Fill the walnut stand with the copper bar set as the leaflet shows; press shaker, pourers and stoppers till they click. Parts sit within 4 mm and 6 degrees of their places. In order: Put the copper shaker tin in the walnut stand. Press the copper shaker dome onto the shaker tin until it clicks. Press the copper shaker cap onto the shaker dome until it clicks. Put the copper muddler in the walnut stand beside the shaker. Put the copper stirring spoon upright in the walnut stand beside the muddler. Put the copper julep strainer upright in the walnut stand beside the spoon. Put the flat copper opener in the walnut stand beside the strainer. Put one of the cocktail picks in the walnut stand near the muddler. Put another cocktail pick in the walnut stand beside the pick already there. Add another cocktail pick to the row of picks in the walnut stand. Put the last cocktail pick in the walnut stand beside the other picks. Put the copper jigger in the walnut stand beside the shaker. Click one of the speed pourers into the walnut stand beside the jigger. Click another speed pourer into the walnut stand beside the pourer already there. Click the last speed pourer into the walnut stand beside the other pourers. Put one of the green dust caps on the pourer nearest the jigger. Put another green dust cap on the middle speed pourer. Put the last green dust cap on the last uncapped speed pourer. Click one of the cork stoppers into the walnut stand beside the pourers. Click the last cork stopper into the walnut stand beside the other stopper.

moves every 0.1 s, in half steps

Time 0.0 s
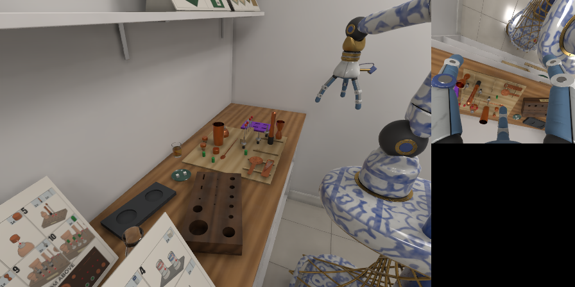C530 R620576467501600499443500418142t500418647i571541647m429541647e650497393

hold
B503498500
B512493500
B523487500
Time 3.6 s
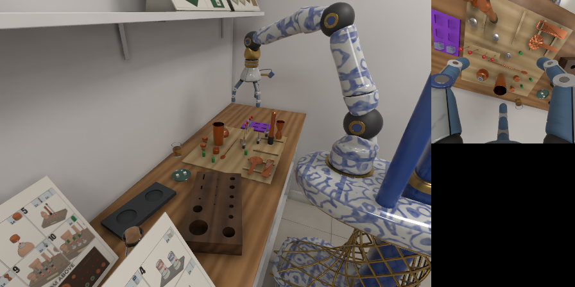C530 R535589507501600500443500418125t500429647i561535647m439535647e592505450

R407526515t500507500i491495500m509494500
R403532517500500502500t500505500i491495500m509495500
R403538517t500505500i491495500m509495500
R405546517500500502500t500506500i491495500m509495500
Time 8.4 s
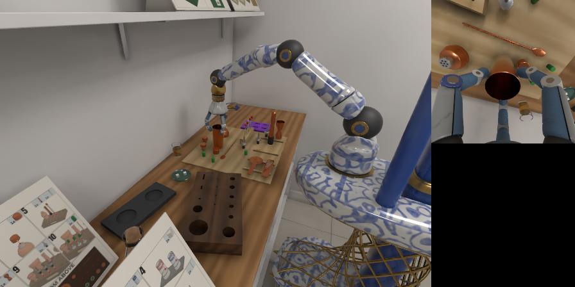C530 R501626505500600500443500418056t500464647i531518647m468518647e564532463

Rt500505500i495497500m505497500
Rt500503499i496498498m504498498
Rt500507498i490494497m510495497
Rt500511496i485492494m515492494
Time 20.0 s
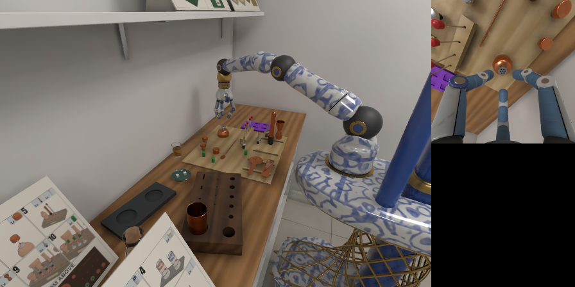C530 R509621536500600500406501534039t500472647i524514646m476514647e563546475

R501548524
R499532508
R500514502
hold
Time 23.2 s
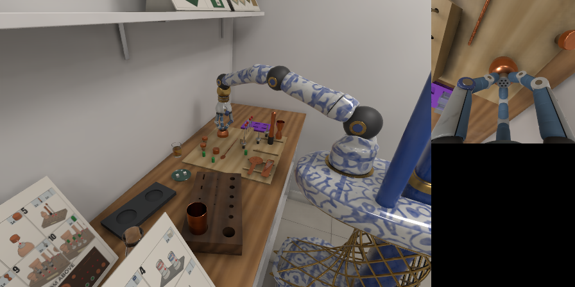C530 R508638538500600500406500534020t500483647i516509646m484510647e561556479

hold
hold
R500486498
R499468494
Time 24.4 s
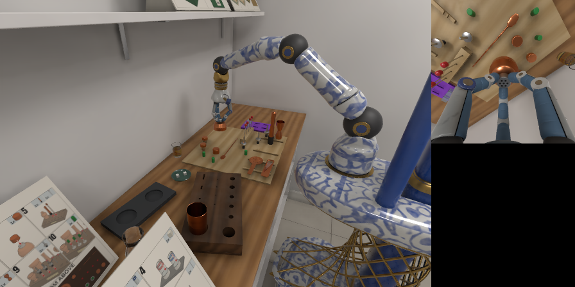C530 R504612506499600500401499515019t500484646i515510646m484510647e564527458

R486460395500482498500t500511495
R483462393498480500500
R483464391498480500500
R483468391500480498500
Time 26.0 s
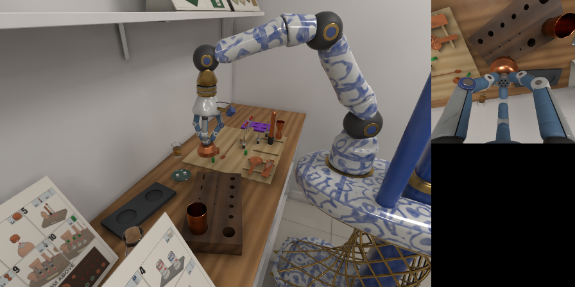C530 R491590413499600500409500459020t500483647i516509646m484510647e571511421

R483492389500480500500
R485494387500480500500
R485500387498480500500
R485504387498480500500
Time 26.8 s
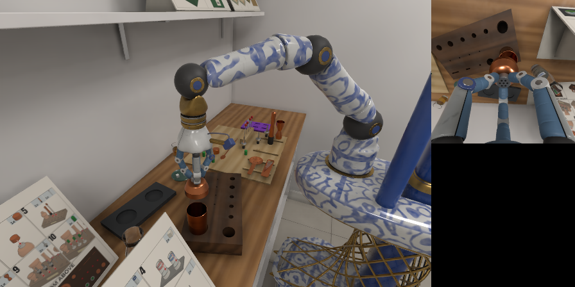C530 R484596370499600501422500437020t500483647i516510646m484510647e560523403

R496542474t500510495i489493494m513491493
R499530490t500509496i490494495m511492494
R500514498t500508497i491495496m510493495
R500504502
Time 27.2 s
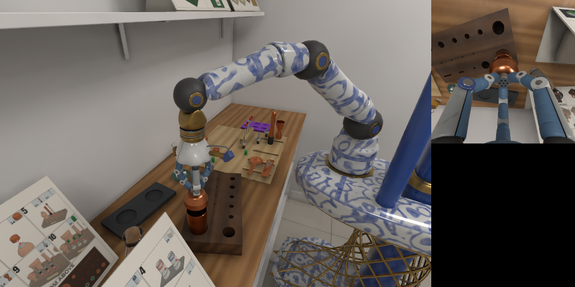C530 R484602368500600500423500436020t500483647i516509646m484510647e558526402

hold
hold
hold
hold
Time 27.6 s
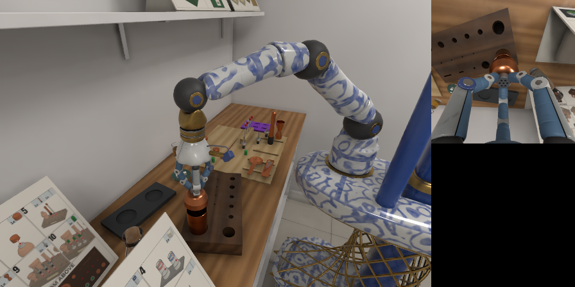C530 R484602368500600500423500436020t500483647i516509646m484510647e558526402

hold
R502506498502500502500
R502512498504500501500
R502518498504500499500
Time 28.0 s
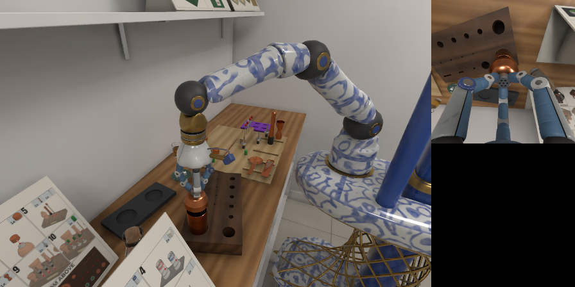C530 R484603368499600502423500436020t500483647i516509646m484510647e558526401

R500522500504500499500e498508486
R500522500
R500522498
R500518500
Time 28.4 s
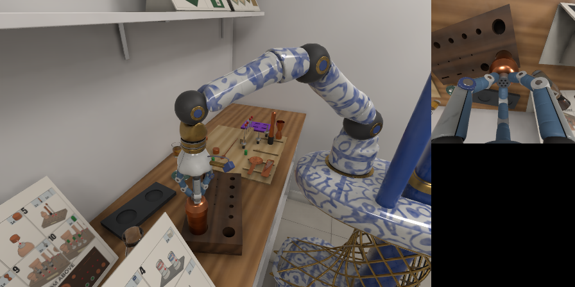C530 R484608368499600503423502436020t500483647i516509646m484510647e557528399

R500514502
R500508500
Rt500508496i490494495
Rt500509496i489493494m512491494
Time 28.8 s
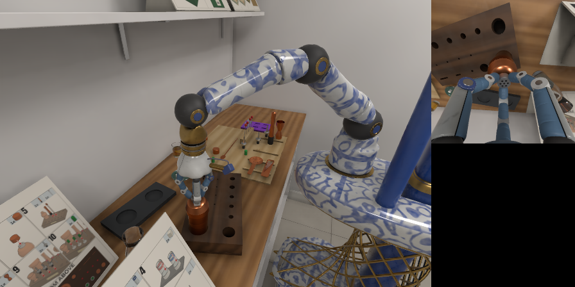C530 R484610368499600503423502436020t500484646i516510646m484510647e557528399

Rt500510496i487492493m513490493
Rt500513493i483489489m518488489
R500508502t500522487i473483480m529482479
R500512502
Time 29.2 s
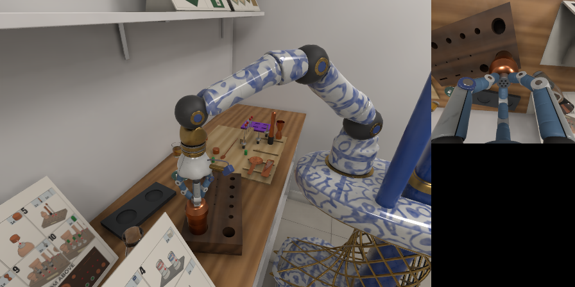C530 R484611368499600503423502436018t500484646i515509645m484509646e557528399

R500516500t500521488i475485482m527483481
R500520500
R500524500t500523487i473484481m528483480
R500526500t500525485i470482478m532481476
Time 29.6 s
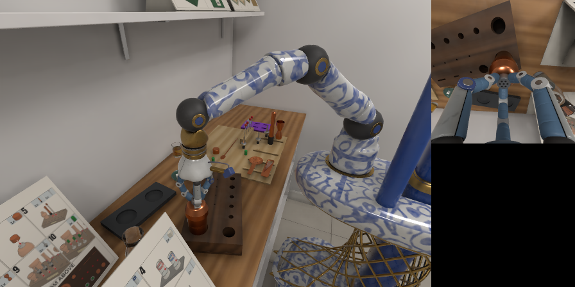C530 R484612368498600503423501436018t500485646i515509645m485509646e556529399

R500526500t500528482i468481475m535480472
Rt500530481i466480473m536479470
Rt500529481
hold
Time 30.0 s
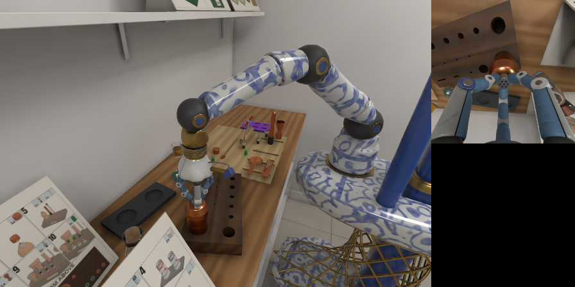C530 R484612368498600503423500436017t500485645i515510645m485509646e557529399

R500524500t500523487i473484482m529483480
R500512500t500508496i490494495m511494495
R500502500t500499500i500500501m500500501
R498500498t500499500i501500500m499500500
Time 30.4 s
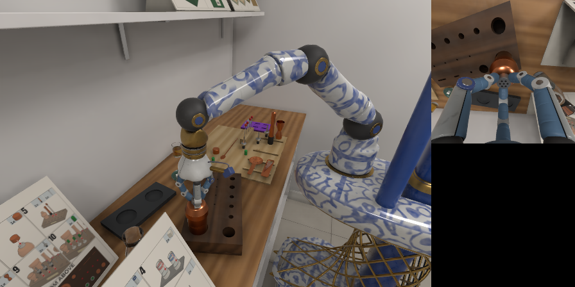C530 R484612368499600503423501436021t500483646i516510646m483510647e557528399

R500500500t500499500i501501500m499501500
Rt500499499i501501499m499501499
Rt500495500i504502500m497502500
Rt500493500i506503501m496502500
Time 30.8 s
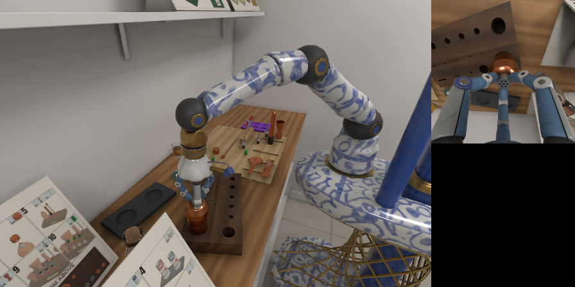C530 R484612368499600503423501436027t500479646i519512645m481511646e557529399

Ri505502501
R500498500t500496501m497501500
R500486500t500493500i506503500m494503500
R500470502t500494500i504502500
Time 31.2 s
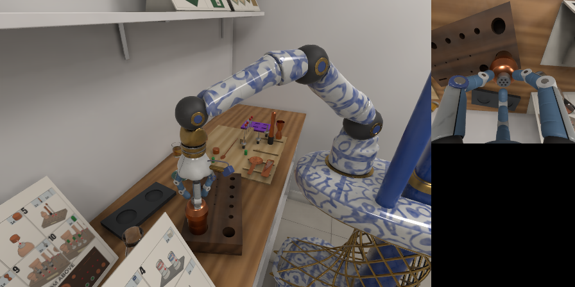C530 R484610368499600503423501436040t500472646i525514646m476514647e557528399

R504450514500502500500t500496500
R504440532500506500500
R508442561500512500500
R512456587500516500500
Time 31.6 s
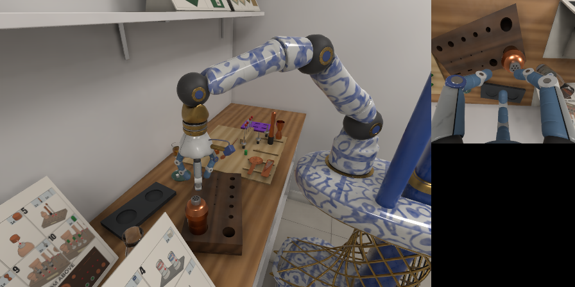C530 R485599377499600503419501441045t500469646i526515646m473515647e560523403

R512472603500518498500
R513484607500518498500
R513494607500520498500
R513500609500520500500
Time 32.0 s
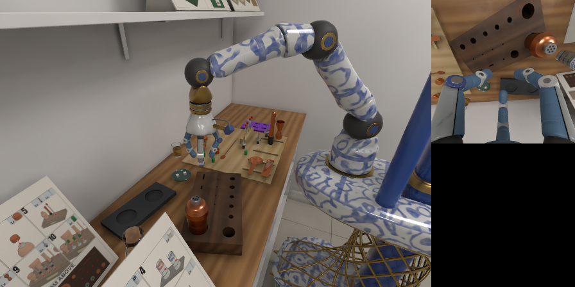C530 R488596399500600502412501452045t500469646i526515646m473515647e566516413

R513506609500520500500
R513510607500520500500
R513514607500520500500
R513518607500520500500
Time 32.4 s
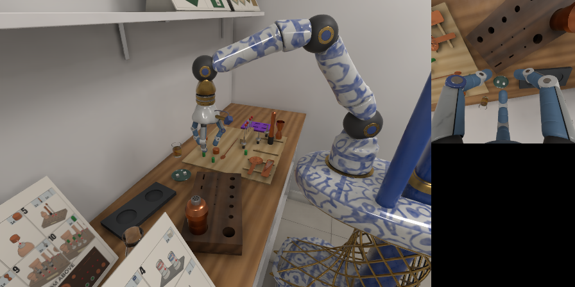C530 R490599422500600502406500466045t500469646i526515646m473515647e569512421

R513520607500520500500
R512520605500518500500
R512524605500518500500
R512528605500520500500
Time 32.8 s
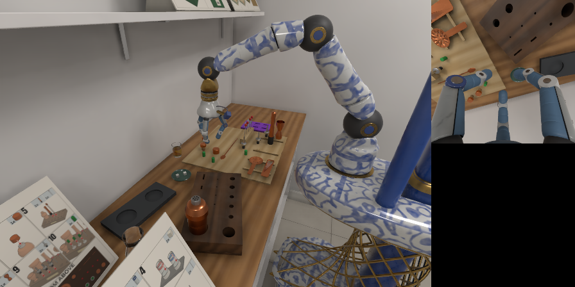C530 R493603444500600501402500479045t500469646i526515646m473515647e569513429

R512532605500520500500
R512534603500518500500
R512538603500518500500
R513542599500518500500
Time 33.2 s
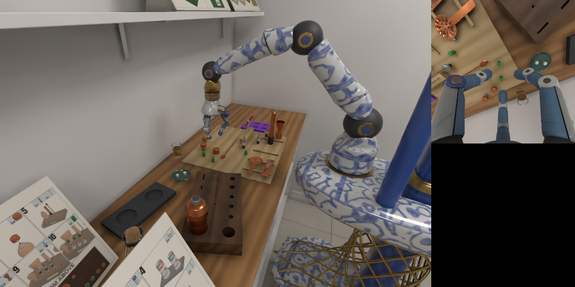C530 R495611466501600500400501493045t500469646i526515646m473515647e566516438

R511546597500518502500
R511552595500518502500
R512562587500516500500
R508568576500514500500e475542536
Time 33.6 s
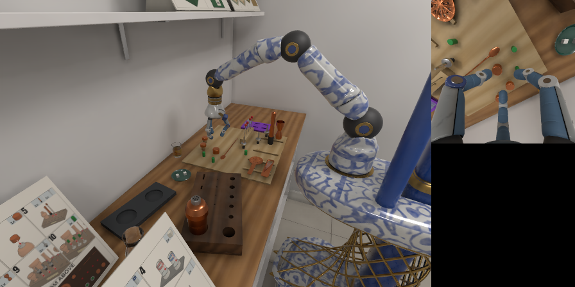C530 R498623485501600500400501505045t500469646i526515646m473515647e562523448

R505568554500510502500
R502562532502506502500
R504546514
R501528506
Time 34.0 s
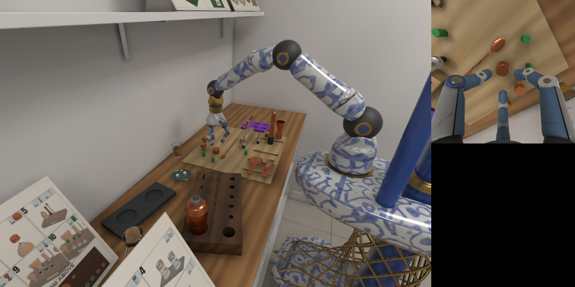C530 R498635491500600500400500509045t500469646i526515646m473515647e558531452

R500514500
hold
hold
hold
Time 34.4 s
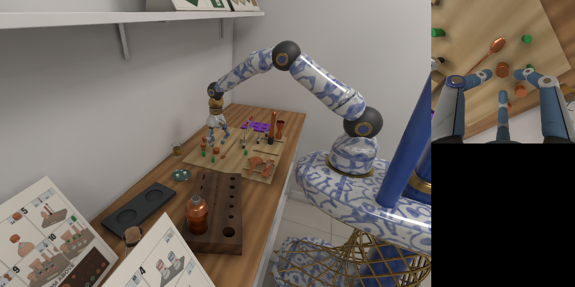C530 R498636491500600500400500509045t500469646i526515646m473515647e557531453

hold
R502506500
R502516502
R500524502
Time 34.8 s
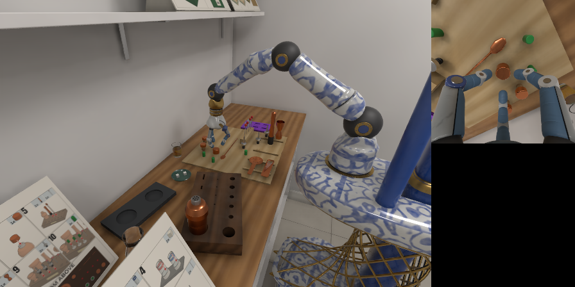C530 R499638491500600500400500509045t500469646i526515646m473515647e557532453

R500528500
R502532498
R500530500
R500526500
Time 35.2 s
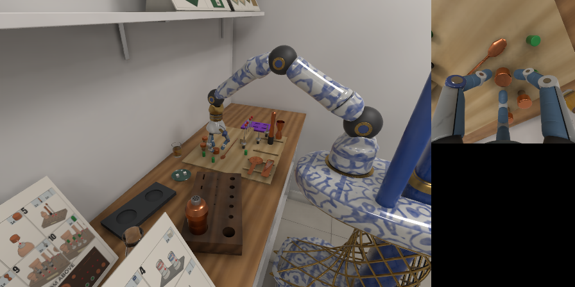C530 R499644491500600500400500509045t500469646i526515646m473515647e555535454

R500520500
R500510500
hold
hold
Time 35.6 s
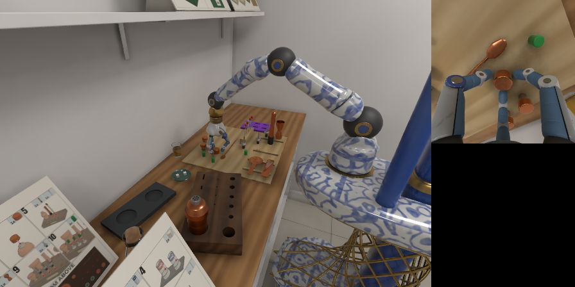C530 R499646491500600500400500509045t500469646i526515646m473515647e555536455

Rt500502500i499499500m502499500
Rt500505500i497498500m504498500
Rm504498500
Rt500505500i497498500m504498500
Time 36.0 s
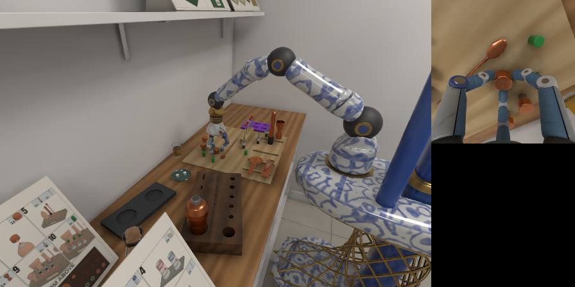C530 R499646491500600500400500509037t500474646i524514646m477513647e555536454

Rt500505500i497498500m504498500
Ri497498500m504498500
Rt500505500i497498500m504497500
Rt500499500i496498500m500499500
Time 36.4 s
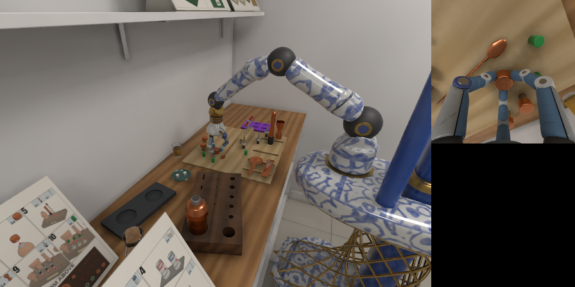C530 R499646491500600500400500509031t500478647i521512646m479512647e555536454

Rt500502499i498499499m504498498
Rt500507496i492495496m510494495
Rt500511496i490494495m513493494
hold
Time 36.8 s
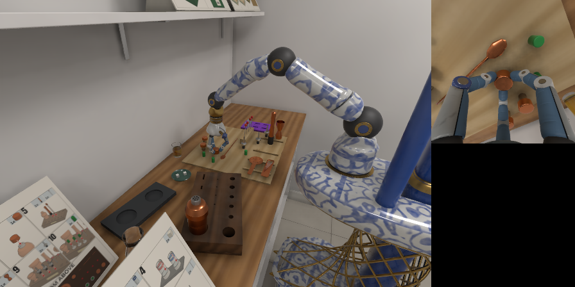C530 R499646491500600500400500509029t500479646i520511646m481512646e555536454

Rt500509497i490495496
hold
hold
R500486500
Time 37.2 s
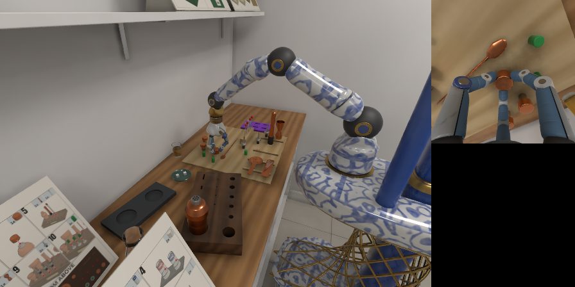C530 R499646491500600500400500509029t500479646i520511646m481512646e555536454

R499468496
R500442482500496500500
R497424466500494500500
R494416444500490500500t500509496i489494495m512492494
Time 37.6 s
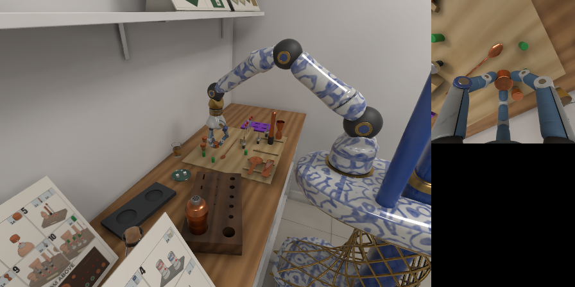C530 R498633486499600501400499506029t500479646i520511646m481512646e558530451

R492420426498488500500t500510496i487493494m513491494
R491428416498486498500t500512495i486492493m515490493
R488434413500484498500i485492493m516490492
R487438407500482498500
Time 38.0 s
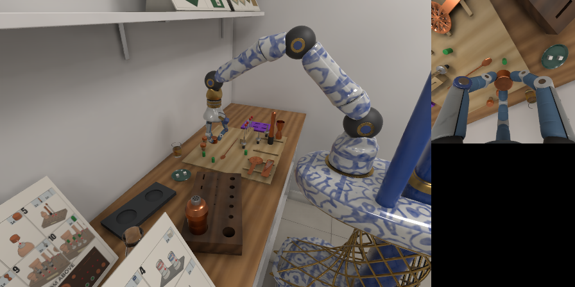C530 R496618469499600501400499495028t500479646i520511646m481511646e563520442

R489442405500482500500
R489446405500482498500
R489448403498482498500t500510496i488493495m513492494
R486450399498482500500t500509496i490494495m512493494
